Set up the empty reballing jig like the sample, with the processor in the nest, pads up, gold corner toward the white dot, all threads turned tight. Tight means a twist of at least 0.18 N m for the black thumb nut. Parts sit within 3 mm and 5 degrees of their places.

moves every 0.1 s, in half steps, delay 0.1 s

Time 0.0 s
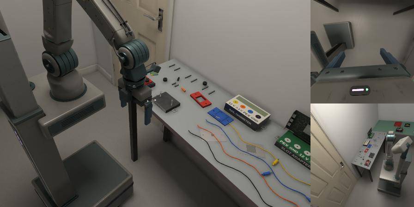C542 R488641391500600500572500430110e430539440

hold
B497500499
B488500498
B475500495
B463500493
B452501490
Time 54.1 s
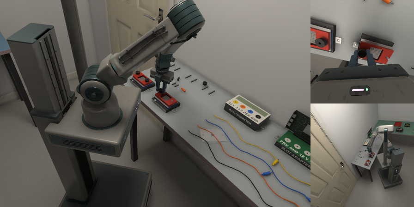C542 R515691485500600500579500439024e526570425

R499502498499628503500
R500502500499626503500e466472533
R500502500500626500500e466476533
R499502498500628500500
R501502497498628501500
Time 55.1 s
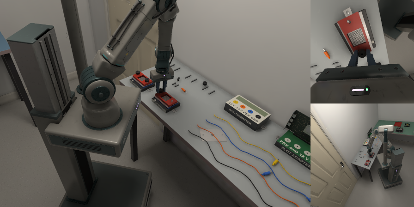C542 R515691486500600501404500472024e505555444

R501502497500506500500
hold
hold
R501502497498496501511e494500507
R501502497498486501500e493498508
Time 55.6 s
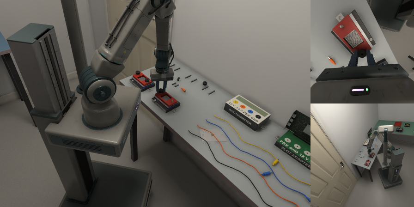C542 R515691486500600501401500487024e503555447

R502500499500450500500
R500498500502412499500
R499500498502390499500
R498500501500382500500
R498500501500380500500e538516467
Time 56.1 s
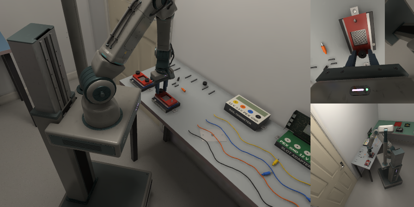C542 R515691485500600501421501439035e505555444

R500500500500380500500
R502500499500382500500
R500500500500382500500e539522465
R498500501500380500500
R500500500502380499500
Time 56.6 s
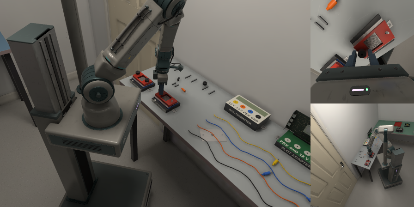C542 R515691485500600500513500401035e514560436

R500500500502380499500e537528466
R500500500500382500500
R499500498500382500500
R498500501500380500500
R498500501500380500500e533534470
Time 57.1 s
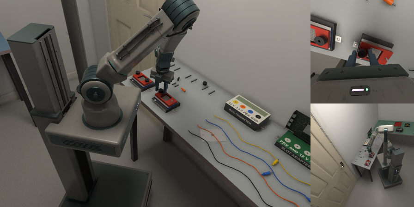C542 R515691485500600500593500462035e523566428

R502500499500380500500
R502500499502380499500
R500500500502380499500e525532478
R498500501502380499500
R500500500500380500500e523534479
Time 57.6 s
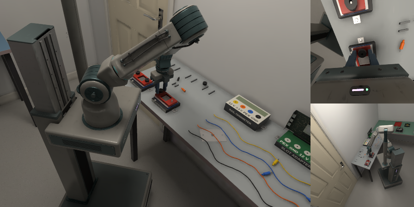C542 R515691485500600500578500562035e530575421

R500500500501380497500
R500500500501382497500e520532482
R500500500502382499500
R499500498500380500500
R500500500500380500500e515528484
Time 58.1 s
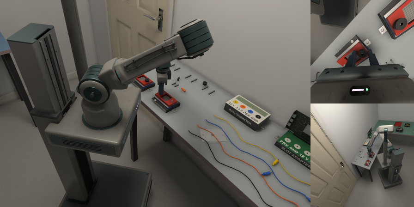C542 R515691485500600500486500599035e535583416

R500500500499380498500
R500500500502380499500e515530484
R500500500502388499500
R499500498500426500500
R500500500500470500500
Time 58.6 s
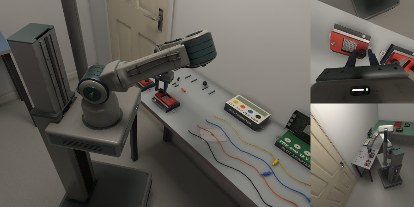C542 R515691485500600500407500538035e538589412

hold
R500500500
R499500498500500500483
R500500500500502500500
R500500500500512500500
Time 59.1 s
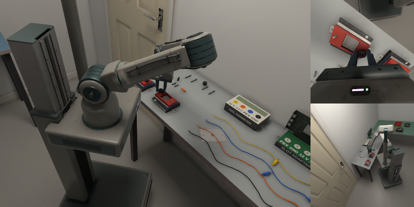C542 R515691485500600500403500525024e539590412

R500500500500550500500e497494503
R500500500500590500500
R500500500500616500491
R500500500498622501500e487474515
R500500500498624501500
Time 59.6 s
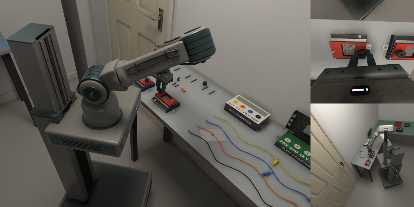C542 R515691485501600500437500578024e537586414

R500500500500624500500
R500500500500624500500e484472514
R500500500499624503500
R499500498499624503500
R499500498498624501500e479468521
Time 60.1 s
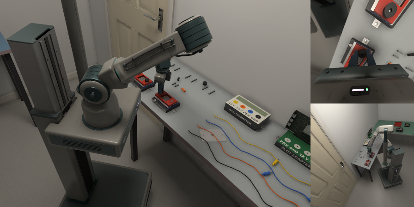C542 R515691485500600500540500592024e533580418

R499500498498624501500
R499500498498624501500
R499500498498624501500e474470525
R499500498498624501500
R499500498498624501500
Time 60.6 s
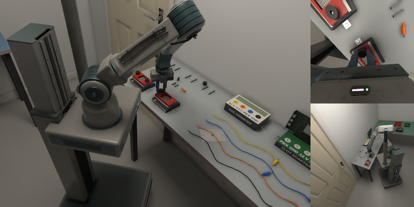C542 R515691485500600500600500508024e527571424

R499500498498624501500e473472528
R499500498499624503500
R499500498499624503500
R499500498499624503500
R499500498498624501500e465476534
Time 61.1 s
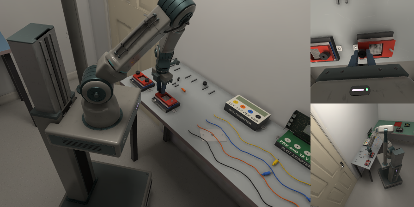C542 R515691485500600500553500415024e519564431

R501502497498624501500
R501502497500622500500
R501502497500622500500
R501500497498624501500e465482534
R501500497498624501500
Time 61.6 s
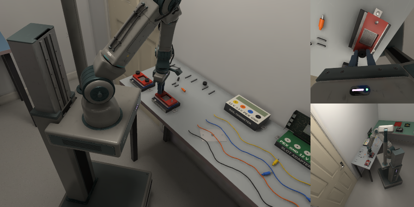C542 R515691486500600501450501413023e510557440

R501502497498624501500
R500502496498624501500e454488543
R500502496498616501500e444488551
R503502497497574499500
R503500497497530499500
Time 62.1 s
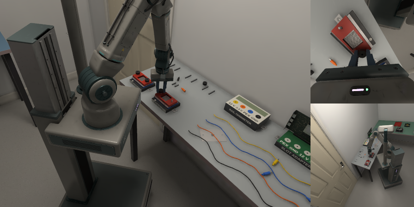C542 R515691486500600501400500499023e499554450

hold
hold
R503500497498496501512
R503500497498486501500e496500506
R501500497498448501500
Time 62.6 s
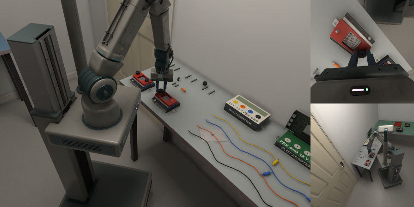C542 R515691485500600501400500504035e497553452

R498500501500406500500
R498502501500380500500
R499500498500374500500
R498500501500372500500
R500500500500372500500e539512465
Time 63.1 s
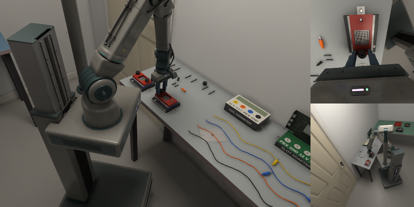C542 R515691485500600500433500426035e501554449

R500500500500372500500
R500500500500374500500
R498500501500374500500
R500500500501372502500
R500500500501372502500e543524459
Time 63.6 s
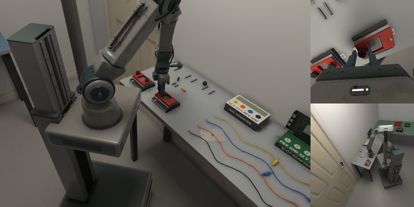C542 R515691485500600500538500407035e510558441

R500500500502374499500
R500500500502374499500
R500500500500372500500e541528464
R500500500500372500500
R500500500502372499500
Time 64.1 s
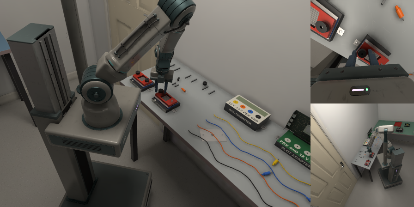C542 R515691485500600499600500494035e519564431

R498500501502372499500e534532467
R499500498500372500500
R500500500500374500500
R500500500502374499500e528534474
R500500500502372499500
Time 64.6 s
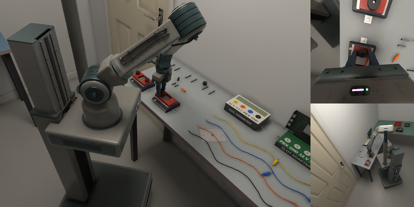C542 R515691485500600500549500587035e528572423

R499500498501372497500e524534476
R500500500501372497500
R498500501500372500500
R500500500500372500500e520532480
R500500500500372500500
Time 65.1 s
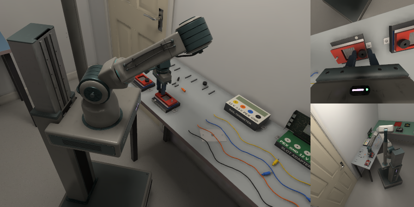C542 R515691485500600500443500582035e534580417

R500500500502372499500e518534481
R500500500502380499500e522542477
R500500500500422500500
R500500500500468500500
hold
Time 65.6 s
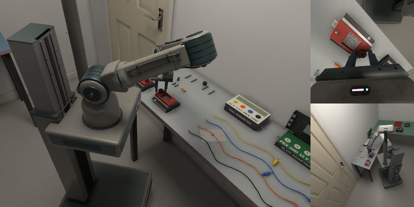C542 R515691485500600500400500505035e538589412

hold
R501500497500504500483
R500500500500514500500
R500500500500550500500e497494503
R500500500500588500500
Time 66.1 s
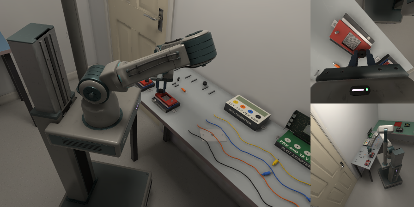C542 R515691485500600500401500512023e538589413

R500500500498612501493e490478511
R500500500498620501500
R500500500498622501500e487474515
R500500500499622503500
R500500500499622503500
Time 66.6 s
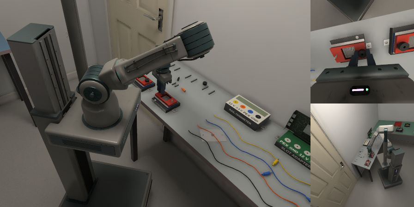C542 R515691485501600500455500590023e535583416

R500500500498622501500e483470516
R499500498498622501500
R499500498498622501500
R499500498498622501500e479472521
R499500498499622503500
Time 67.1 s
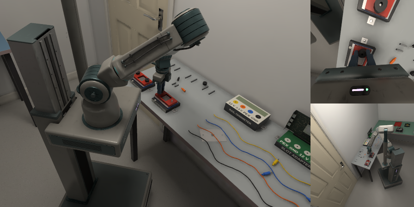C542 R515691485501600500557500582023e530575421

R499500498499622503500
R499500498498622501500e475470527
R499500498498622501500
R499500498499624503500
R499500498499622503504
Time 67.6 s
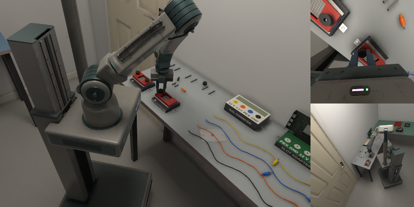C542 R515691485501600500599499489023e524568427

R499500498499622503500e469476529
R499502498499622503500
R499502498499622503500
R499502498499622503500e469482529
R499502498499622503500
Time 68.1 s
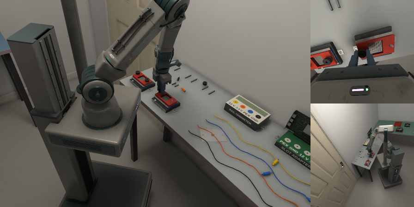C542 R515691486500600500538500408023e515560436

R501502497499622503500
R501502497498622501500
R501502497498622501500e467486530
R501502497498622501500
R501502497498622501500
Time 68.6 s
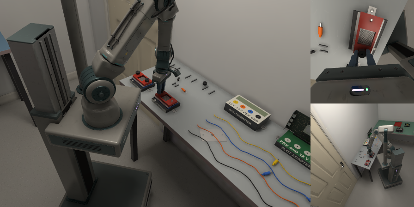C542 R515691486500600501437501422023e506556444

R501502497498622501500
R500502496498622501500e459492540
R502502495498614501500e450492549
R503502497498574501500
hold
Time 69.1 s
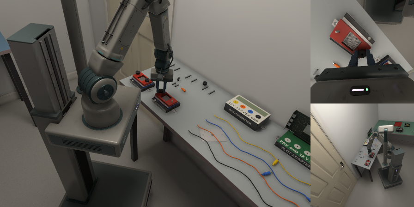C542 R514691486500600501401500514023e496553453

hold
hold
R503502497498496501512
R503502497497486499500e494500507
R501502497498448501500
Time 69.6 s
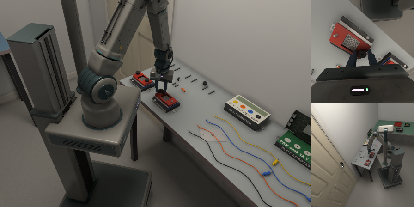C542 R515692485500600501402500518035e494553455

R498500501500406500500
R500498500500380500500
R500500500500374500500
R496500502500372500500
R498500501501372502500
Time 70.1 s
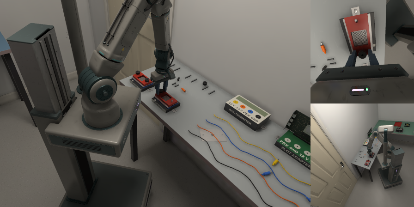C542 R515692485500600500423500436035e498554451

R498500501501372502500
R500500500500374500500
R500500500500374500500
R499500498500374500500e540516462
R502500499500372500500
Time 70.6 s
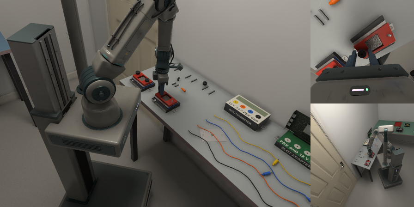C542 R515692485500600500524500403035e506556444

R500500500502372499500
R498500501500372500500
R499500498500374500500
R500500500500374500500e542528461
R500500500500374500500
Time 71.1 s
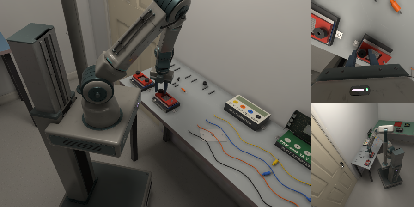C542 R515692485500600499598500480035e516561435

R500500500500372500500
R500500500502372499500
R500500500502372499500
R500500500500372500500e534534469
R500500500500372500500
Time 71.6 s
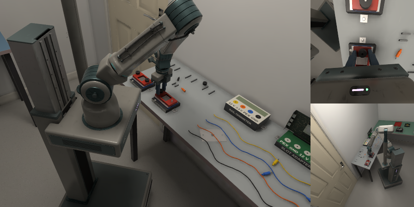C542 R515692485501600500561500580035e524569426

R500500500500372500500
R498500501502372499500e526534475
R498500501502372499500
R500500500502372499500
R500500500500372500500e521532479
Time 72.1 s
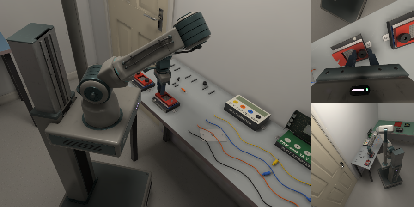C542 R515692485500600500455500589035e532577419

R500500500499372498500
R500500500502382499500e518532481
R500500500502422499500
R500500500500468500500
hold
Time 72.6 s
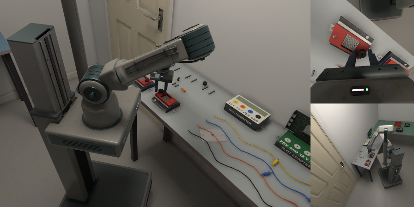C542 R515692485500600501402500519035e536585415

hold
R499500498500504500483
R499500498500514500500
R500500500500550500500
R500500500500588500500e489482509
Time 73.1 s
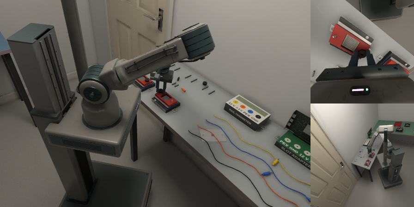C542 R515692485500600500403500526023e536584415

R500500500500612500500
R500500500501620502493
R500500500499622503500
R500500500499622503500e482472519
R500500500498622501500
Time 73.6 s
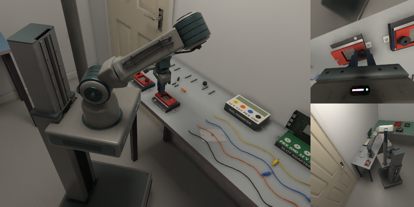C542 R515692485501600500469500595023e532578419

R502500499498622501504
R501500497498622501500e477472521
R501500497498622501500
R501500497499622503500
R501500497499622503500e472472526
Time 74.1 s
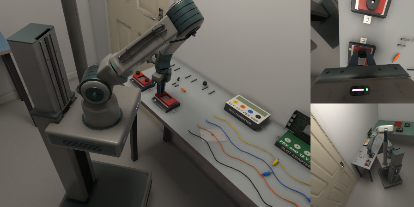C542 R515692485501600500568500573023e526570425

R499500498498622501500
R499500498498622501500e471476528
R499500498498622501500
R501500497499622503500
R501500497499622503500
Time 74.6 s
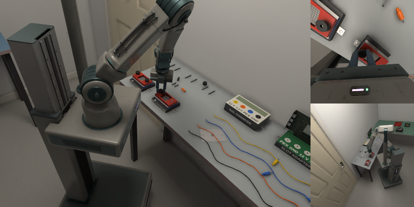C542 R515692486501600500597499476023e518563433

R501500497499622503500
R500500496498622501500
R500500496498622501500e469484529
R501500497499622503500
R501500497499622503500
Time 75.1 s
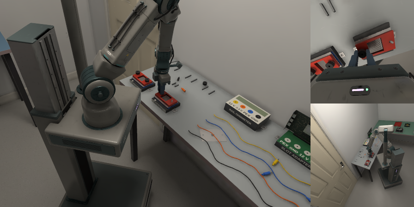C542 R515692486500600500525500403023e509557442

R501500497498622501500
R501500497498622501500
R501500497498622501500
R501500497498622501500e470494527
R501500497498622501500
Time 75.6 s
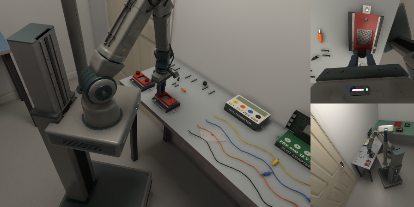C542 R515692486500600501427501432023e500554450

R501500497498622501500
R503500497498622501500
R502500495498614501500e460498538
R503500497498574501500
R503500497498530501500
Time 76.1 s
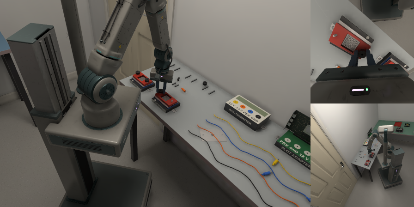C542 R514692486500600501404500527023e492553457

hold
hold
R503500497498500501512
hold
hold
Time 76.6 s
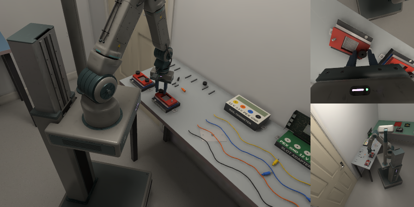C542 R515692485500600501406500533035e490553459

R499500498500498500500
hold
hold
R498500501
hold
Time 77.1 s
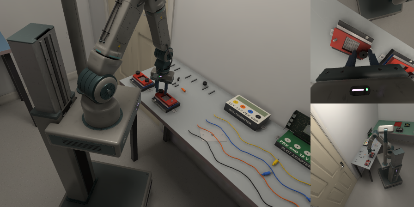C542 R515692485500600501405500533035e491553459

hold
R500478500500498500500
R508458503500492500500
R529448515500462500500
R554454528500428500500
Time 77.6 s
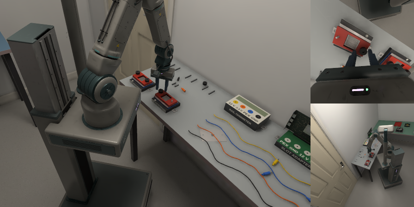C542 R516686486500600501404500528035e488551456

R575472541500404500500
R581490543500394500500
R581500544500392500500
R581502544500392500500
R581500544500390500500
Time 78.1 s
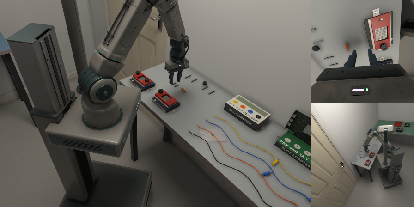C542 R535681496500600500416500445035e499554452

R581500543500390500500
R581500544502390499500
R581502543502392499500
R581502544500392500500
R581502544500390500500
